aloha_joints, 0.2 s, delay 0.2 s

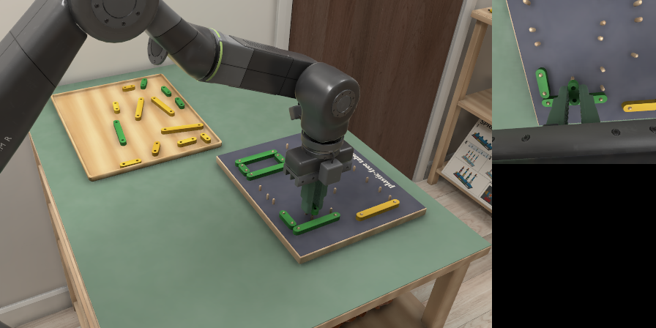R joints 29 59 54 0 67 -86, 601 -374 54, 0 0 -100, 84 -55 0, 13. Torso joints 470. Base. Camera -85 -585 654, 72 36 -59, 47 -88 3
[0.507, 1.025, 0.948, 0.005, 1.168, -1.498, 0.12, 0.470, 0.000, 0.000, 0.000]

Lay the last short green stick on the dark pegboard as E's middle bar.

[0.503, 1.021, 0.958, -0.001, 1.157, -1.491, 0.00, 0.470, 0.000, 0.000, 0.000]
